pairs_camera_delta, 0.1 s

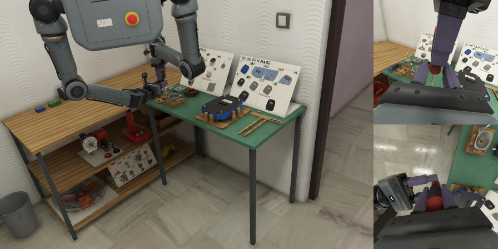R -141 -267 1721, 11 86 51, 44 -50 75, 30. L -139 -237 1736, 45 -45 77, 89 14 -44, 38. Base. Camera 933, -11 -86 -51

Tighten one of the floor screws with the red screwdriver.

R: position x=+0 y=+0 z=+0 rotation rx=+0.0 ry=+0.1 rz=+0.1 grip=-30 | L: position x=+0 y=+0 z=+0 rotation rx=+0.0 ry=-0.2 rz=-0.1 grip=+12 | base forward=+0 left=+0 turn_left=+0.0
